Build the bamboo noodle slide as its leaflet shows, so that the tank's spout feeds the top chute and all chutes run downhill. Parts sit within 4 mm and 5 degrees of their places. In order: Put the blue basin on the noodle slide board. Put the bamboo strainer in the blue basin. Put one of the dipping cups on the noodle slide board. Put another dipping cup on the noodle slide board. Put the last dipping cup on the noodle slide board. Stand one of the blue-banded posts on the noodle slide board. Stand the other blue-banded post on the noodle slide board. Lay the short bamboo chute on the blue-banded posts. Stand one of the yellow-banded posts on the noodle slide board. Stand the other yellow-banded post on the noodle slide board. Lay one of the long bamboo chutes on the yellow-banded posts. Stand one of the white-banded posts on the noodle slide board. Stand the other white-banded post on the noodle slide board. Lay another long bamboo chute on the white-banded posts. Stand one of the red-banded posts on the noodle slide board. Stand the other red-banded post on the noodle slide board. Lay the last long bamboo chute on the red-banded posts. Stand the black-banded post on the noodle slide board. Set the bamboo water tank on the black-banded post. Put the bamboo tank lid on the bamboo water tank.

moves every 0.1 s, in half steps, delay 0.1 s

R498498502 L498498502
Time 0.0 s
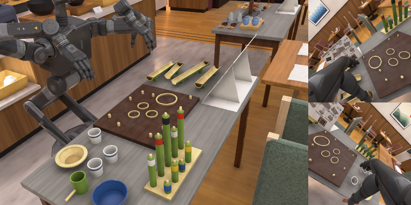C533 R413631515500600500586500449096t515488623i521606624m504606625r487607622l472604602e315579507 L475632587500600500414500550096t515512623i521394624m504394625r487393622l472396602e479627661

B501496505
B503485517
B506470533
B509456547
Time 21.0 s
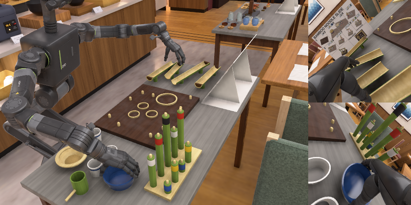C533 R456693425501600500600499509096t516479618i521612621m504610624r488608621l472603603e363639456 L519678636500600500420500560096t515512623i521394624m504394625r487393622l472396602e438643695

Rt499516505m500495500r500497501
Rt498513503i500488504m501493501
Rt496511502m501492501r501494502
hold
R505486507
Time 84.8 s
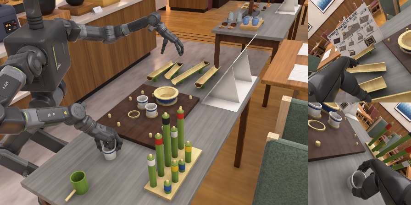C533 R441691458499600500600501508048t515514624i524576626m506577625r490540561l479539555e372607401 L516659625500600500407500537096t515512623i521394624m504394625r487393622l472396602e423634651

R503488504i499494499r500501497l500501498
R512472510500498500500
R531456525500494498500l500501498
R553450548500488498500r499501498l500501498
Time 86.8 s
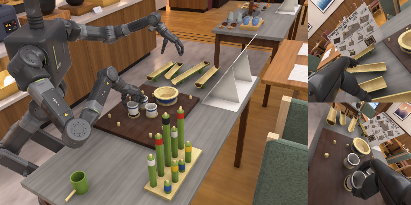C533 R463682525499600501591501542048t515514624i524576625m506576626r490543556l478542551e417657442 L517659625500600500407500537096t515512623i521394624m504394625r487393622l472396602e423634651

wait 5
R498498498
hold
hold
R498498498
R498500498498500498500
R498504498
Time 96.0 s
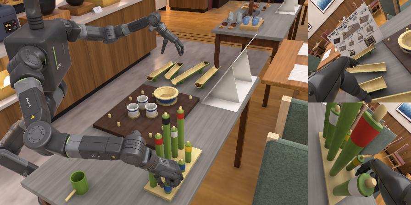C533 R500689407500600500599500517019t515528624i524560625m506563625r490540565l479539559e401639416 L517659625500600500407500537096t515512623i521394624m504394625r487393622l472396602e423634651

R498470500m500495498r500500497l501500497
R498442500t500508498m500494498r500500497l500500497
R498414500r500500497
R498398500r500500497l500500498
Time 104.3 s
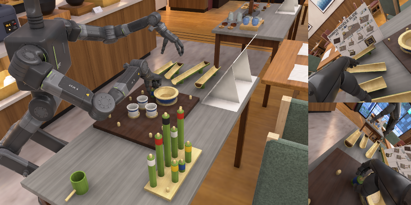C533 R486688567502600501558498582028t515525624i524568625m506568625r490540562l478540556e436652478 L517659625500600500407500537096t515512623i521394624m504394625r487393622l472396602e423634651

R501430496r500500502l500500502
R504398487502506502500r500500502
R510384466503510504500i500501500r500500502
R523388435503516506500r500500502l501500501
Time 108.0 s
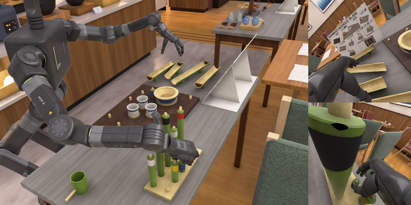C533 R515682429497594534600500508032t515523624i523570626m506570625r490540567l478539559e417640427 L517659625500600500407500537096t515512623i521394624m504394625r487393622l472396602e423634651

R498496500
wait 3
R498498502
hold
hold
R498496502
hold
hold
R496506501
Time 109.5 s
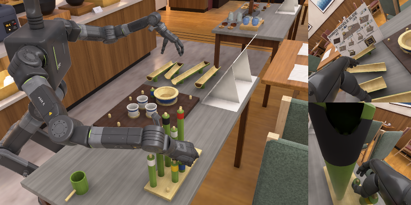C533 R515684430497594534600500509032t515523624i523570626m506570625r490540567l478539559e417641427 L517659625500600500407500537096t515512623i521394624m504394625r487393622l472396602e423634651

R498520502i500495500m500496500
Rt500503500i500497500m500496500
Rt500503500i500496500m500496500
Rt500503500i500496500m500496500
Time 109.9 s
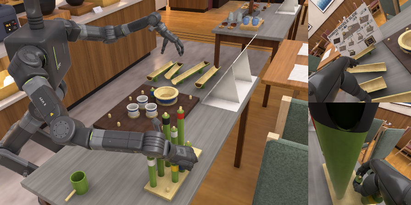C533 R515689430497594534600500509023t515527624i523564625m506565625r490540567l478539559e417643428 L517659625500600500407500537096t515512623i521394624m504394625r487393622l472396602e423634651

Rt500499500i500496500m500501500
Rt500503499i500500499m500499499r500500499
Rt501508498i500499499m500497499r500500498l501500498
Rt501511498i499498499m500495499r500500497
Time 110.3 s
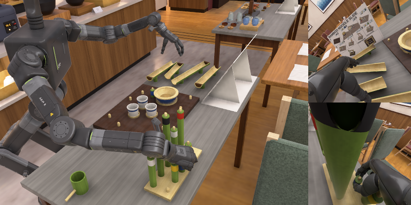C533 R515689430497594534600500509021t515527624i524562625m506564625r490540566l478539559e417643428 L517659625500600500407500537096t515512623i521394624m504394625r487393622l472396602e423634651

Rt501507499m500496499r500500497l501501497
R498498500i499496499r500500497
R498494500t500507498r500500497l501500498
R498472500r500500497l500500498
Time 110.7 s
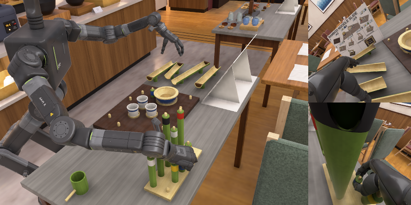C533 R515689430497594534600500509020t515528624i523562625m506564625r490540563l479540556e417643428 L517659625500600500407500537096t515512623i521394624m504394625r487393622l472396602e423634651

R498446500t500508498m500496498r500500497l500500498
R498418500m500495498r500500497l500500498
R498402500r500501497l500501498
R498386500l500501498
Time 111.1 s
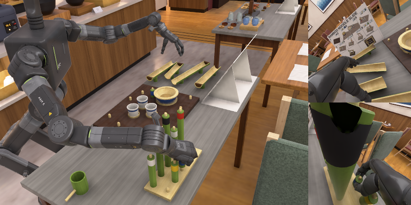C533 R515678430498594534600499509020t515528624i523562625m506564625r490540559l479540553e417639425 L517659625500600500407500537096t515512623i521394624m504394625r487393622l472396602e423634651

R498376500t501509498e511448482
R498366500r500501499l500501499
R496364503
R498362511i500496499r499501499l500501499
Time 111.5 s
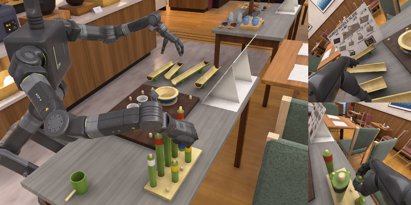C533 R515655430498594534600499509020t515529624i523562625m506564625r490541557l478541551e419629422 L517659625500600500407500537096t515512623i521394624m504394625r487393622l472396602e423633651

R499370527500498502500r499501499
R497390563500496500500r500502499
R493420599500496500500t500510498m500494498
R485462626500496500500i499496499
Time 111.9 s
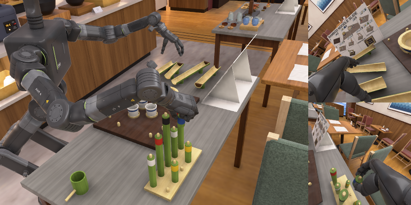C533 R515633437497594534600500510019t515529624i524562625m506564625r490543556l478542551e423622424 L517659625500600500407500537096t515512623i521394624m504394625r487393622l472396602e423633651

R481488635500496500500
R476514640500494500500e507530515
R473524637
R469532635502496502500
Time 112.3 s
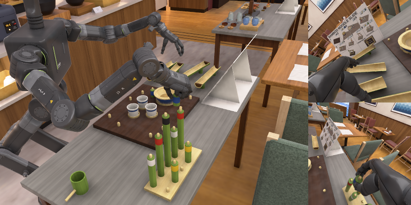C533 R512630459497594533599499512019t515529624i524562625m506564625r490543556l478542551e424626426 L517659625500600500407500537096t515512623i521394624m504394625r487393622l472396602e423634651

R466534634502496500500
R462540630502494500500
R461542628
R459542627500496500500
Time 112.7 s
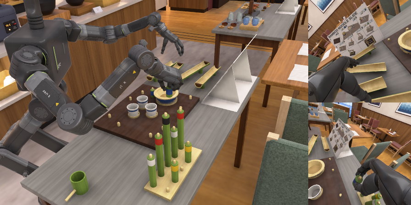C533 R505638488495594534599499515019t515529624i524562625m506564625r490543556l478542551e427635432 L517659625500600500407500537096t515512623i521394624m504394625r487393622l472396602e423634651

R459544629500496500500
R457546627500494500500
R456548623
R454548622502496500500
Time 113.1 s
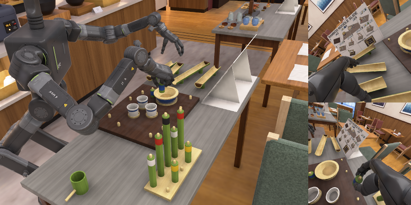C533 R498647512494594533598499518019t515529624i524562625m506564625r490543556l478542551e430642442 L517659625500600500407500537096t515512623i521394624m504394625r487393622l472396602e423634651

R452550622502496500500
R452550620500496500500
R452550620500496500500t502510497e513530573
R450552620500496500500
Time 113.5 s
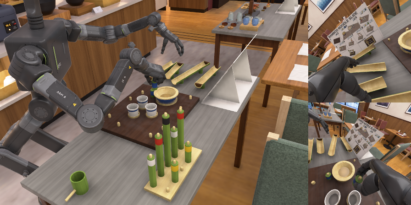C533 R489657536493594533598500521019t515529624i524562625m506564625r490543556l478542551e433649455 L517659625500600500407500537096t515512623i521394624m504394625r487393622l472396602e423634651

R449554618500496500500
R449556616500496500500
R448556612502496500500
R453554602502496498500
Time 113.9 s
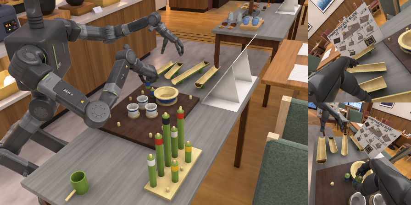C533 R480668559492594533597500523019t516529624i524562625m506564625r490543556l478542551e433655471 L517659625500600500407500537096t515512623i521394624m504394625r487393622l472396602e423634651

R456552587502496500500
R468550562e489518544
R480544538500498500500
R491528516
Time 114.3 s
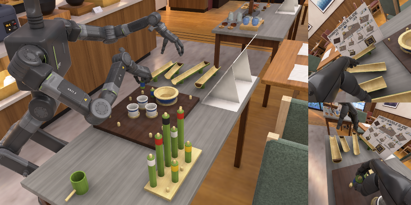C533 R473678575492594533597500525019t516529624i524562625m506564625r490543556l478542551e430659480 L517659625500600500407500537096t515512623i521394624m504394625r487393622l472396602e423634651

R495512505t500510498
hold
hold
hold
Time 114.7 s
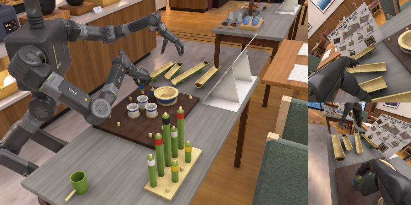C533 R472681576492594533597500526019t516529624i524562625m506564625r490543556l478542551e430660481 L517659625500600500407500537096t515512623i521394624m504394625r487393622l472396602e423634651

hold
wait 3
R499498496
hold
hold
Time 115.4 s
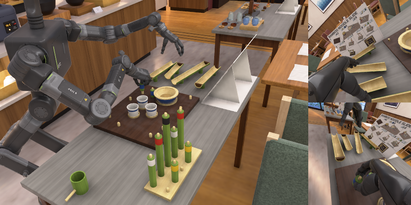C533 R472681576492594533597500526019t516529624i524562625m506564625r490543556l478542551e430660480 L517659625500600500407500537096t515512623i521394624m504394625r487393622l472396602e423634651

hold
R498496498500500498500
R496496499494500491500
R494498501487500486500
R494498503490500488500
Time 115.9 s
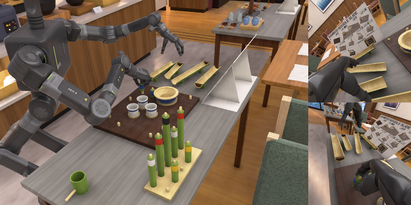C533 R472681576495595531597497526019t516529624i524562625m506564625r490543556l478542551e430660481 L517659625500600500407500537096t515512623i521394624m504394625r487393622l472396602e423634651

R496502503
R498506498
R497510496t499510497
R499510496
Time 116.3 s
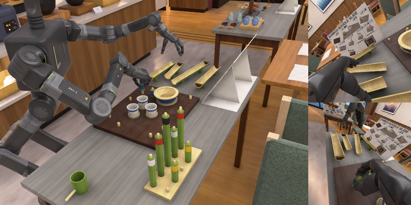C533 R472682576498596528596494526019t515529624i524562625m506564625r490543556l478542551e430660482 L517659625500600500407500537096t515512623i521394624m504394625r487393622l472396602e423634651

R500510498
R498510500
R498510498
R498510498
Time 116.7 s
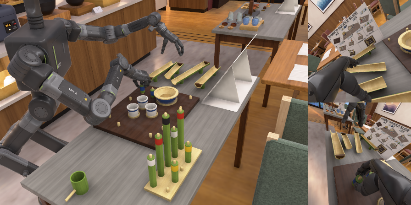C533 R472685576498596528596494526019t515529624i524562625m506564625r490543556l478542551e429661482 L517659625500600500407500537096t515512623i521394624m504394625r487393622l472396602e423634651

R498512498
R498512498
R498508498
hold
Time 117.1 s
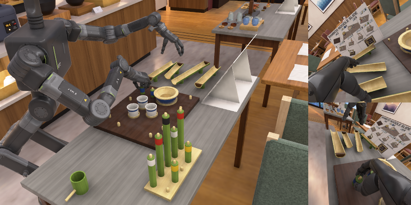C533 R472687576498596528596494526019t515529624i524562625m506564625r490543556l478542551e428662481 L517659625500600500407500537096t515512623i521394624m504394625r487393622l472396602e423634651

hold
R500498498
hold
hold
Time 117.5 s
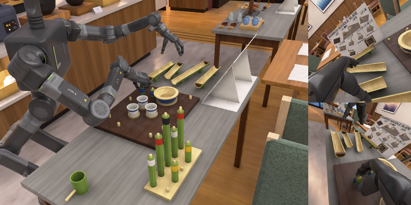C533 R472687576498596528596494526019t515529624i524562625m506564625r490543556l478542551e428662481 L517659625500600500407500537096t515512623i521394624m504394625r487393622l472396602e423634651

Rt501505499i500498500m500497499
Rt499500500i500499500m500499500
Rt500499500i500501500m500501500
Rt500499500i500502500m500502500
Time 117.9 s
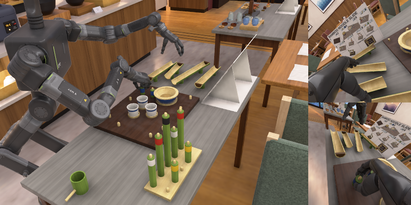C533 R472687576498596528596494526021t515527624i524563625m506565626r490543556l478542551e428662481 L517659625500600500407500537096t515512623i521394624m504394625r487393622l472396602e423634651

Rt500498500i500503500m500503500
hold
R498498498t500498500
Rt500499500i500502500m500501500r500499502l500499501
Ri500502500r500498506l501498505
Ri500502500r500498504l500498504
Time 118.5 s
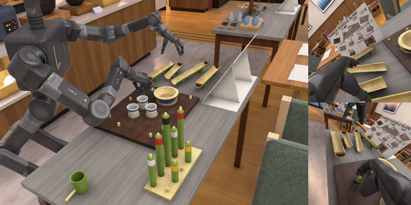C533 R472687576498596528596494526027t515525624i524566625m506568626r490542557l478541551e428662481 L517659625500600500407500537096t515512623i521394624m504394625r487393622l472396602e423634651

R498484498t500498500i500503500m500502500r500497504l500500504
R498462498i500503500r500498504l500499504
R499438484m500502500l501499504
R503424457e523472472
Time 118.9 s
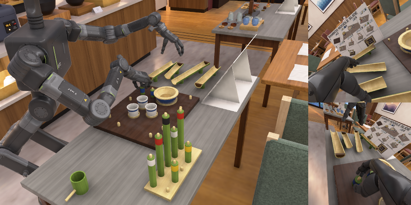C533 R472683576499596528596494526031t515524624i524570625m506570626r490539563l478539557e430660481 L517659625500600500407500537096t515512623i521394624m504394625r487393622l472396602e423634651

R507422422496500501500r500501501
R512432394492502499500r500501501l500500501
R513450378490502500500r500501501
R516464371488502500500
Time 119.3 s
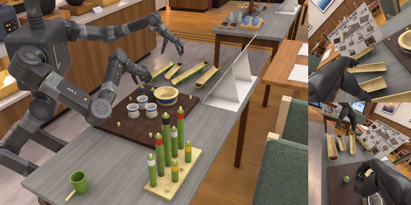C533 R474670561499597525597494525032t515523624i524570625m506570626r490540565l479539559e432655469 L517659625500600500407500537096t515512623i521394624m504394625r487393622l472396602e423634651

R520472369488502500500e493470402
R522478370488502500500
R524484370488502500500
R524488370488502500500
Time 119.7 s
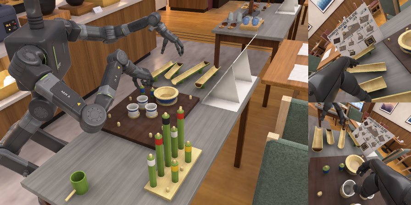C533 R478665536500598518597496524032t515523624i524570625m506570626r490540565l479539560e430650450 L517659625500600500407500537096t515512623i521394624m504394625r487393622l472396602e423634651

R526492370488502500500
R528498369488502500500
R530502371488504500500
R530506371488504500500e455464427
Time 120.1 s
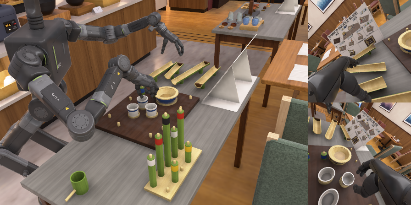C533 R483665511500600510597498523032t515523624i524570625m506570626r490540565l479539560e422645434 L517659625500600500407500537096t515512623i521394624m504394625r487393622l472396602e423634651

R530508371488502500500
R532510371488502500500
R532514381490502500500
R530514393
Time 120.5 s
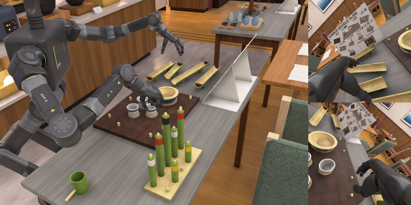C533 R489667487500600502598500522032t515523624i524570625m506570626r490540565l479539560e413638423 L517659625500600500407500537096t515512623i521394624m504394625r487393622l472396602e423634651

R524512415
R517510434
R511506459
R506504479
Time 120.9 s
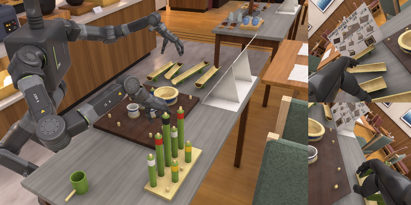C533 R494669471500600500598500521032t515523624i524570625m506570626r490540565l479539560e408636418 L517659625500600500407500537096t515512623i521394624m504394625r487393622l472396602e423634651

R501500496
hold
hold
hold
hold
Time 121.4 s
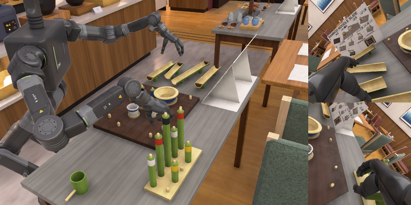C533 R495670469500600500598500521032t515523624i524570625m506570626r490540565l479539560e408636418 L517659625500600500407500537096t515512623i521394624m504394625r487393622l472396602e423634651

hold
hold
R498498502
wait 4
Lr500502500
Li501500500m501500500r500520501l501508504
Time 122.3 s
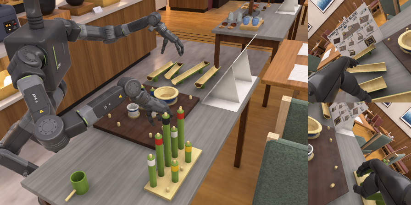C533 R495670470500600500598500521032t515523624i524570625m506570626r490540565l479539560e408636418 L517659625500600500407500537096t515512623i521394624m504394625r487394622l472396602e423634651

Li502500500r501552487l503537506
Li502500500m502500500r502562457l507561486
Lr502540447l506552460
Lr502512461l504525456
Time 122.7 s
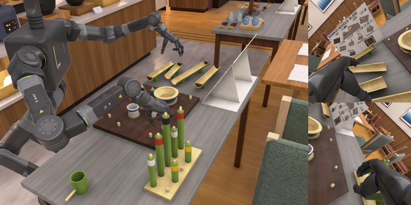C533 R495670470500600500598500521032t515523624i524570625m506570626r490540565l479539560e408636418 L517659625500600500407500537096t515512623i523394624m506394625r489460582l478458588e423634651

Lr501500485l500503475
Lr500500496l500500492
L498500500t500498501i500506501m500503500l500499495
L503516508502504500500t500492501i500511501m500508500
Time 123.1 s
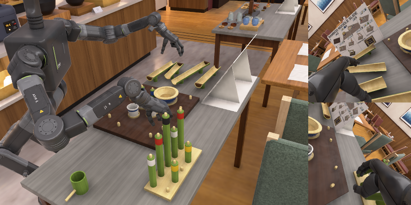C533 R495670470500600500598500521032t515523624i524570625m506570626r490540565l479539560e408636418 L517659625500600500407500537096t515512623i523396625m506394625r490460566l478461562e423634651

L507536519504508499500t500489501i501514501m500512500
L516562534506514497500t500488501i501512500m500512500
L520576545507520495500t500488500i500504500m500512500
L521580549507520495500t500495500i500504500m500505500
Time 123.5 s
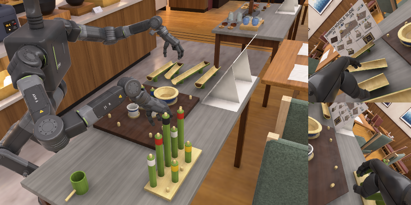C533 R495670470500600500598500521032t515523624i524570625m506570626r490540565l479539560e408636418 L520669630501600503410500545072t515497625i524412626m506409625r490460566l478461560e423636650

L518574546508518497500t500495500i500503500m500505500
L512558532504512497500t500497500i500501500m500501500
L505544519t500488500i499504500m500506500r500500498l501500498
L501522508t500499500i500501500m500501500r500500499l501500500
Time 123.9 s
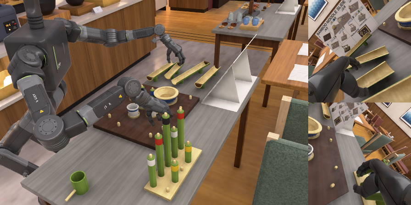C533 R495670470500600500598500521032t515523624i524570625m506570626r490540565l479539560e408636418 L523682637503600505415500553061t515490625i524414626m506414625r490460566l478461559e425638647

Lt500493500i500506500m500505500r500500499l501500499
Lt500504500i500499500m500499500r500500501l500500501
hold
hold
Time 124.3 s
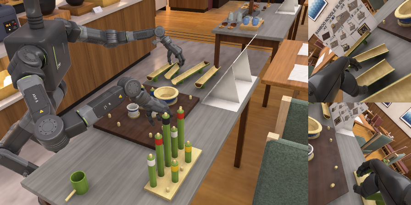C533 R495670470500600500598500521032t515523624i524570625m506570626r490540565l479539560e408636418 L523683638503600505415500552059t515490625i523416626m506416625r490460566l479461559e425638646

hold
hold
L500506498502498500500
L500516498
L500528498
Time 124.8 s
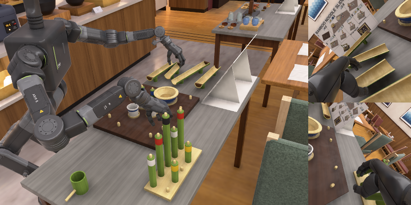C533 R495670470500600500598500521032t515523624i524570625m506570626r490540565l479539560e408636418 L523684637504600506414500552061t515491625i523415626m506415625r490460566l479461560e425639646

L498534500t500498500i500502500m500503500
L498530498t500495500i500504500m500505500
L498520500i500504500m500505500
L498508500t500496500i500505500m500505500
